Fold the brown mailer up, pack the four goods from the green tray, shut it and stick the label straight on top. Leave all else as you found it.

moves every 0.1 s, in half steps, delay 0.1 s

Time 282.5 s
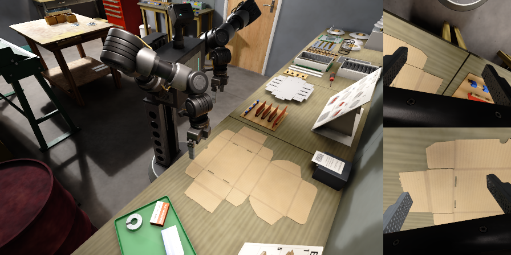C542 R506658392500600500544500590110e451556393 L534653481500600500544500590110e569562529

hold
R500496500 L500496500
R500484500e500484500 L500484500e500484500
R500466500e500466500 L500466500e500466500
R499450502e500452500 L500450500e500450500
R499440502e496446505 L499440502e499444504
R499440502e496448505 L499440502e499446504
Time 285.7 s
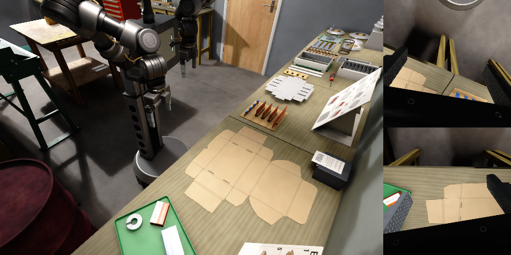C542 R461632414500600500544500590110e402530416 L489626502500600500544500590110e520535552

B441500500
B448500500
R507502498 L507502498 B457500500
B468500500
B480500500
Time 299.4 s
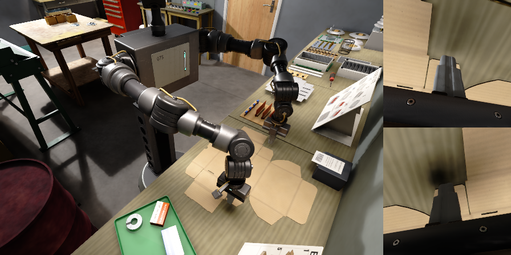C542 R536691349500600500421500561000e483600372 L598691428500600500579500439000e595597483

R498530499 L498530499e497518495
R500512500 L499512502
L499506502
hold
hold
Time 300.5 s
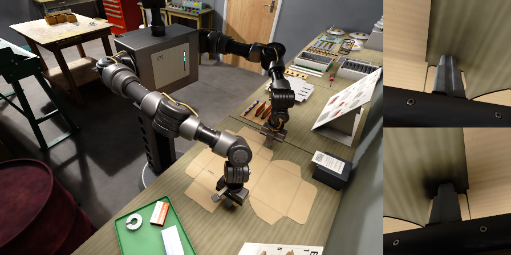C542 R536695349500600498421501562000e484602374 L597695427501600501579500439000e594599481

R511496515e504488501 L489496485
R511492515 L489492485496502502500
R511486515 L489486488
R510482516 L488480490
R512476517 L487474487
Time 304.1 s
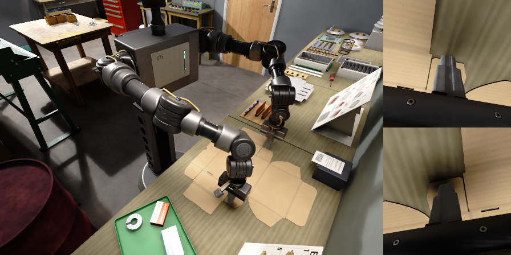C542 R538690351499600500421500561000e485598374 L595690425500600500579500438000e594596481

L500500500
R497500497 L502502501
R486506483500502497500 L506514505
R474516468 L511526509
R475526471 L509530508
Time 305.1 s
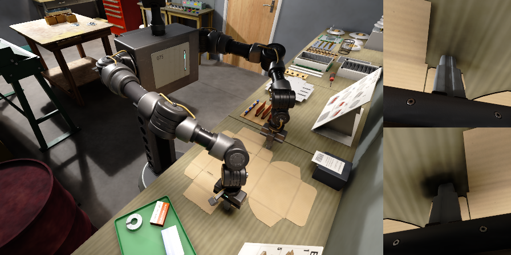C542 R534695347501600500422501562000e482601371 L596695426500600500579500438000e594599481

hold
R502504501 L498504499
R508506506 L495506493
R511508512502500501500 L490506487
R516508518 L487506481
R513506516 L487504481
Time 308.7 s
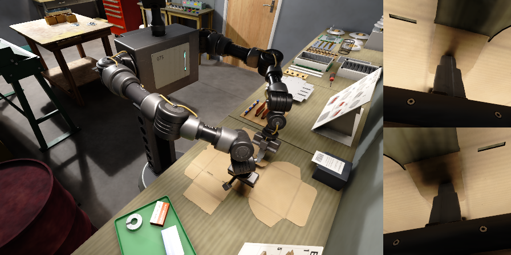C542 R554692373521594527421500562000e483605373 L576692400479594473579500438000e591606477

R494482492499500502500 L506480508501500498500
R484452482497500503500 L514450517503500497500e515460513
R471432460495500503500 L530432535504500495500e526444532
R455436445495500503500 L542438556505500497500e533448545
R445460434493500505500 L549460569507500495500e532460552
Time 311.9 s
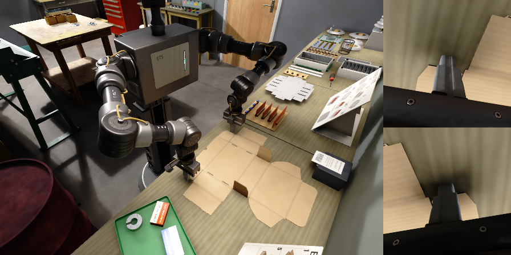C542 R493695380499600498422500562000e449600352 L554695457501600501578500438000e598600488

R514498514 L491496485
R514494514 L490492487
R514488514e498486499 L490486487
R513480516 L487480487
R513474516 L487474487
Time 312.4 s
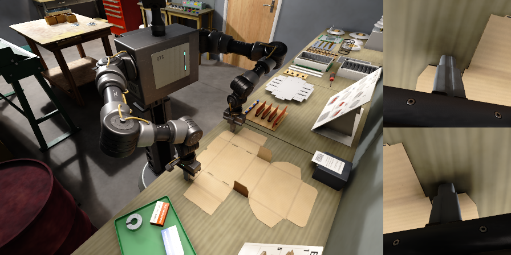C542 R494694380498600498422500562000e450597352 L555694457501600502578500438000e598598488

R513472519 L487472484
R508470512507500495500 L493470489496500505500
R508466509508500494500 L493464489495500506500
R511462515509500492500 L487460487491500508500e507470516
R516460521512500489500 L482460480487500510500e509474520
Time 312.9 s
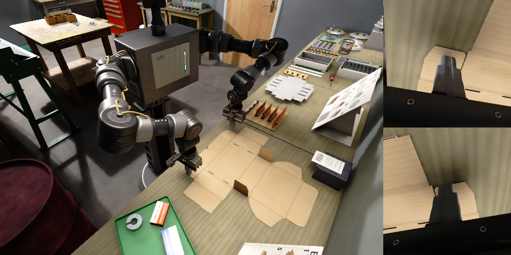C542 R496687383502600502422500562000e448594351 L552687454498600498578500438000e598593489

R521466528515500489500 L478466474485500511500e509480518
R526474534517498488500 L474474468484500513500
R534484544519498487500 L466482456483500514500
R540490552520500485500 L460492448479500516500
R545502558518500484500 L455504442482500516500
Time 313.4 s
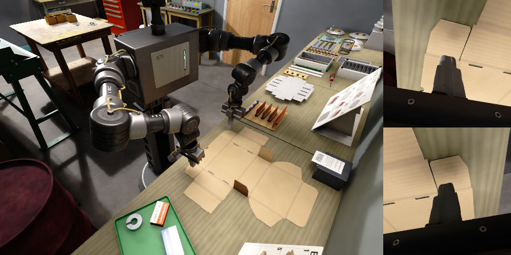C542 R503680392513598516421500562000e445594350 L545680445487598484578500438000e600592491

R547516559516500487500 L453516441484500513500
R544534554513500490500 L455534445488500511500
R539546547511500493500 L461546453489500507500
R526556534508500494500e522544511 L473554467492500506500
R518554522e512542507 L484552479e492546491
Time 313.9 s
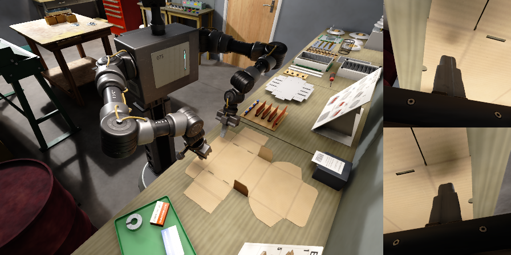C542 R512687403520595525421500562000e451604353 L536687434480595475578500438000e597604486

R508538509503500497500e502530504 L492538491496500502500e496534499
R502516504 L497516497e499514502
R492478494497500500500 L506480508501500498500e506480505
R484446482496502502500 L515446520504498498500e509446508
R471428463495500503500 L531430538504500495500e518436528
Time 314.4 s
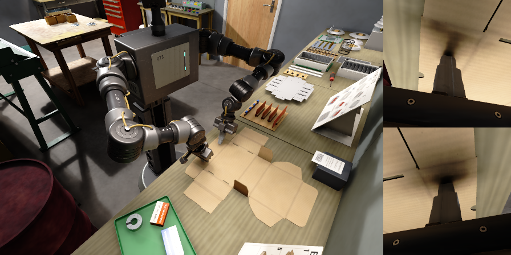C542 R513689404521594526421501562000e450604353 L536689433479594474578500438000e597604487

R455440447496500505500 L541440557504500495500e526442550
R445460434493500505500 L553462567505500497500
R447482433493500505500 L553482567507500495500
R464492452 L537492546505500497500
R484500479 L516498521
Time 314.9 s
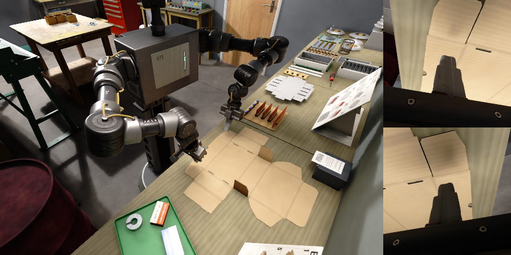C542 R502680391518596522421501562000e438596349 L546680446482596477578500438000e603595500

hold
hold
R500500500
R495504493496500505500 L508506509505500497500
R484514482488502511500 L524516525513500490500
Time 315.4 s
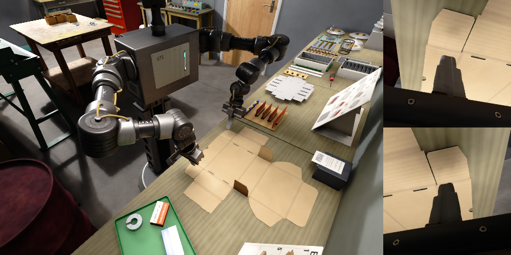C542 R501680390517596521421501562000e438595349 L547680447483596478578500438000e603595500

R474526468479502516500 L538528539522502482500
R468536463474502522500 L546536548526502478500
R469542462474502522500 L543544546526502478500
R475552471478502518500 L535552536522502482500
R482552480485502511500e526520509 L522554523515500489500
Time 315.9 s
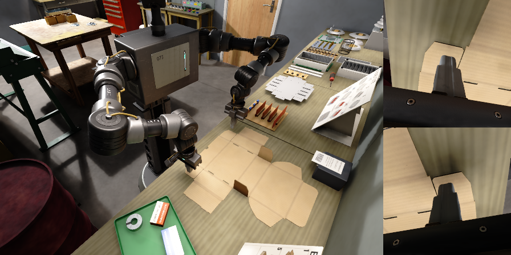C542 R495687383503600505422500563000e446596351 L555688456496600495578500437000e601596494

R491546492e516522506 L511546512
R500530500e512516505 L500532500
R505518509e512512505 L494518495
R508508512 L489508488
R513506516 L484506484
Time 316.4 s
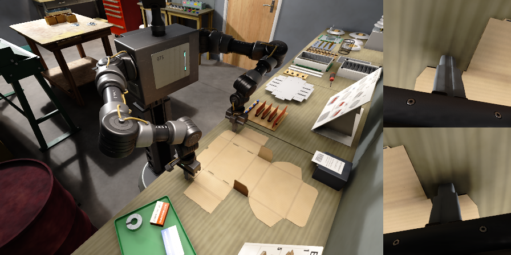C542 R494695381500600500423500564000e449599352 L557695458501600500578500437000e600600492

R513506516 L484506482
R513506513
hold
hold
R513504513 L487504484
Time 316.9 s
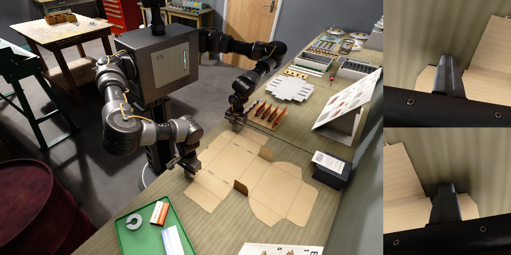C542 R494695382498600498423500564000e451599353 L557695458502600502578500437000e599600490

R513500513 L487502484
R513496513 L487498484
R511492512 L487494484
R513486513 L489488485
R511480515 L487480487
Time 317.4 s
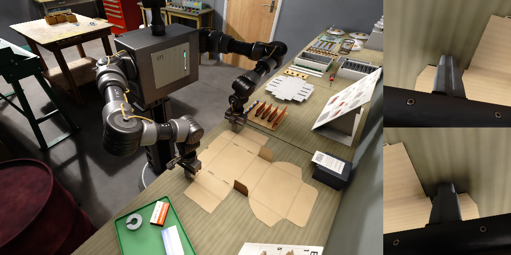C542 R494695382498600498423500564000e451599353 L557695458502600502578500437000e599600489

R513476516 L487474487
R513474516 L486472486e500474497
R511482515 L489480485
hold
hold
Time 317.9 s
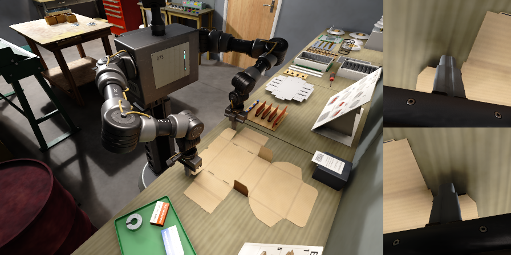C542 R495690382498600498423500564000e451596352 L556690457501600502578500437000e598595489

hold
R511486515507500495500 L489488485493500505500
R516474518509500492500 L484474482491500508500
R521462525512500489500 L479462475487500510500
R525464529516500487500 L476462470484500513500
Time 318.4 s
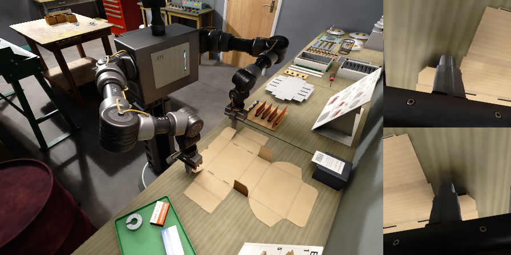C542 R496686384501600502423500564000e449594352 L555686455498600498578500437000e599593491

R527468533516500487500 L474468466484500513500
R530474535517500486500 L471474463483500514500
R537482543518500484500 L463482457482500516500
R543490551521500484500 L457490449479500516500
R548502558521500484500e510526500 L452504442482500516500
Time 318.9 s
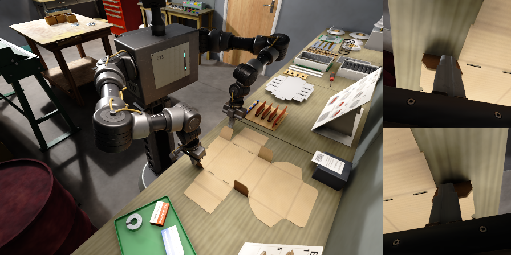C542 R504680393513598515423500564000e447594351 L547680446487598484578500437000e600593493

R548516561517500486500e521530507 L453516441484500513500
R545534555512500489500 L455534445488500511500
R537548546509500492500 L461546453491500508500e486548473
R527554533508500494500 L473554467492500506500
R516554521 L482554480493500505500
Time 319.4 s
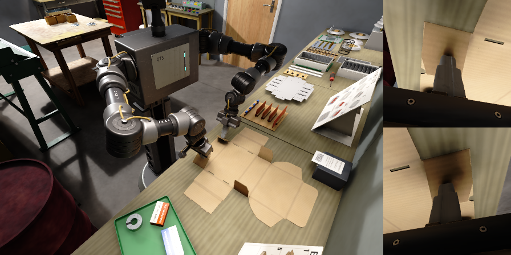C542 R514688405520595525423500563000e452603353 L538688434479595475577500437000e597603488

R507542511503500497500 L492542491
R503518503 L498518499
R500500500500500500510 L500500500
R499506502500500500505
R500502500
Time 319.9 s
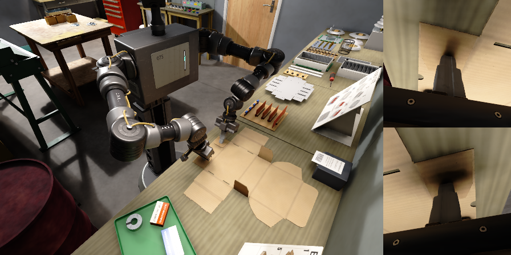C542 R514692406521594526423500563000e453607354 L537692433478594474577500437000e597608488

R500500500500500500500
hold
hold
R497484495 L503484505501500498500
R491460485497500503500 L511460512503500497500
R478442467 L524440528504500495500
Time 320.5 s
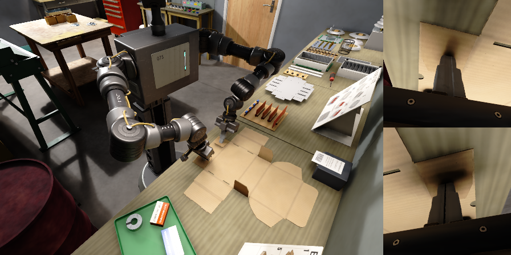C542 R514690405521594526423500563000e452605353 L537690434479594475577500437000e597605488

R464438452495498503500 L540438546504500495500
R450452438495498503500 L552452563505500497500
R444472433493500505500 L556474570507500495500
R454490446 L545490555
R474498468497500503500 L524498530
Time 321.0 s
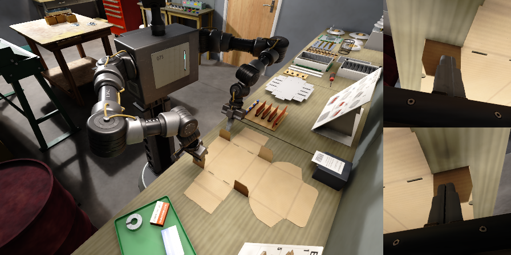C542 R504680392518596522423500563000e440596349 L548680447482596478578500437000e603596501

hold
hold
hold
hold
hold
R531502479497500500500e525490508 L500504500503500497516e497494485
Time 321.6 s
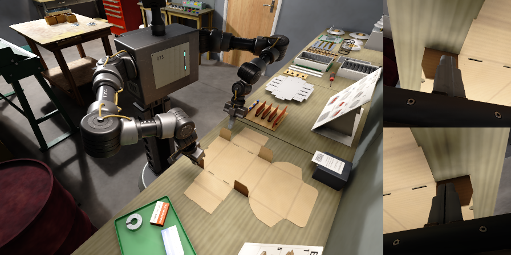C542 R503680391517596522422500563000e439596349 L549680448482596478578500437000e604596503

R563504458496500502500 L497508500505500497531e494492479
R598508456495500503500 L498510499507500495500
R612510478 L500510500507500495535
R613514520496500502500 L499510502505500494500
R605514555 L497508503507500495522
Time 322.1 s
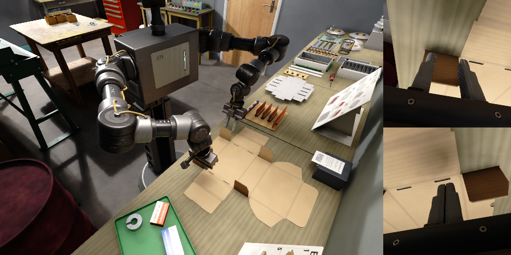C542 R520682385515597519422500563000e457595355 L548682448486597482577500437047e602595497

R598514579 L496508502507500495500
R596514585 L499508502507500495517
R598516586e604512572 L496510502504500495500
R592520581 L497510500504500495511
R573538563 L491512495505500497500
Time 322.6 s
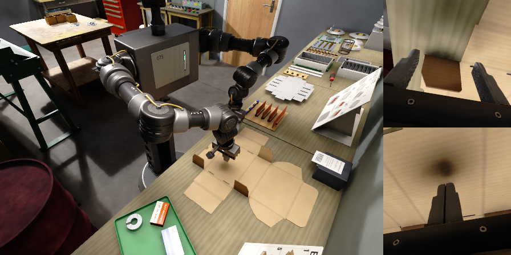C542 R546686404515597518422500563000e481599370 L548684448490599487578500437088e600595492

R547558544 L487514487505500497500
R520560519 L476518475
R506546505 L473518467501500498494
R501524498 L484508469
R500522497 L503494477500500500490
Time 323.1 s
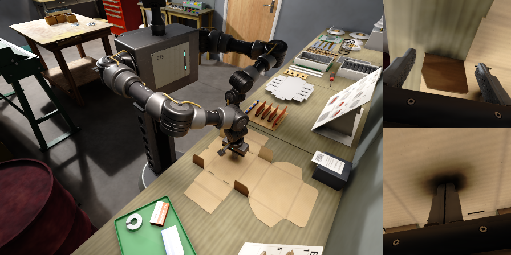C542 R552694410516597518422501563000e488605377 L543688444491599490578500437083e596598484

L521476481
L524464483
L529456477
L537456468
L549462460
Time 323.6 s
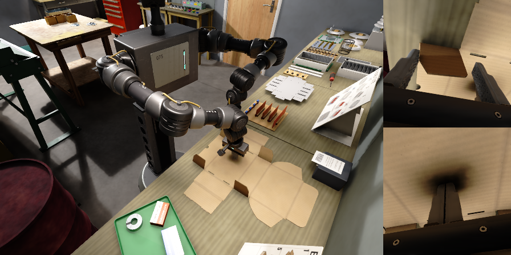C542 R552694410516597518422501563000e488605377 L547681440491599490577501437079e596592485

L555472455e501468506
L559484453
L559496453
L557506456
L552514460
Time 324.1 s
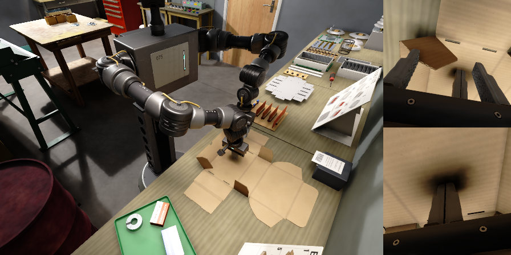C542 R552694410516597518422501563000e488606377 L557675431490599490577501437078e596587486

L545522464
L537524471
L531524479
R498516499 L524522483
R496484502 L517516488
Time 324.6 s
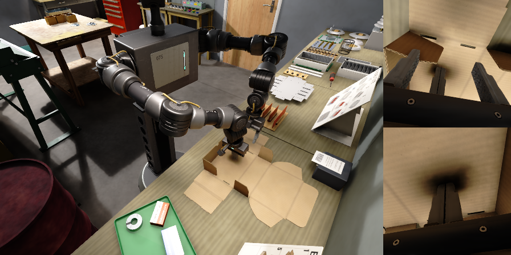C542 R552694410516597518422501563000e488605377 L565677424490599490578501437078e596589484

R491446505
R488406508e490434481
R479388513e485422480 L500504503e498500499
R459406528 Le500498500
R437436542
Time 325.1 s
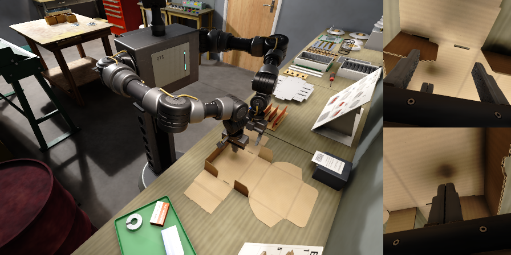C542 R549678412516597518422501563000e484593373 L567678423491599490578501437078e595589484

R429482545502500501500
R434514539
R456538526
R480540512
R497528503
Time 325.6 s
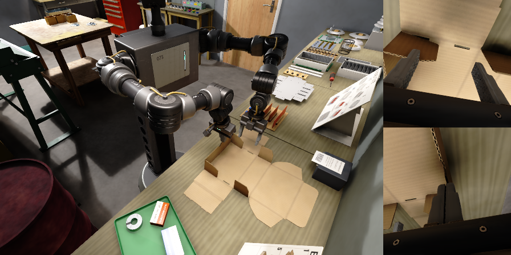C542 R536676421516597518423501563000e480595369 L567678423491599490578501437078e595589484

hold
hold
hold
L513488490498500499503
L525470479498500499506
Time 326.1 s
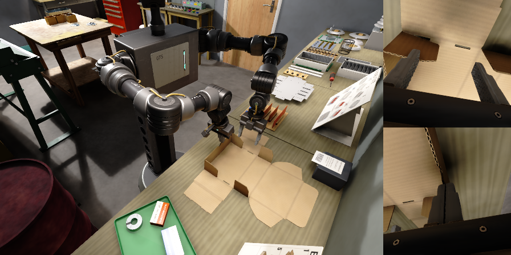C542 R535676421516597518423501563000e480595369 L567678424491599490578501437078e595589484

L550466458
L567482444500500500504
L579500436
L578516437
L558540455
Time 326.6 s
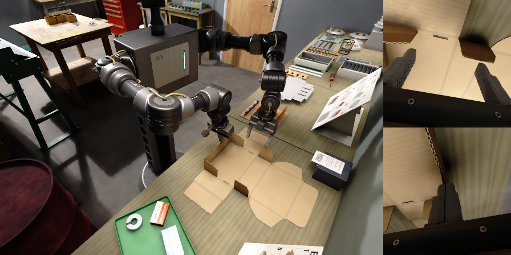C542 R535676421516597518423501563000e480595369 L579673413491599489578500437087e591587477

L533562473
L515574489
L508570494501500498495
L499542502e498518493
L491512508500500500491
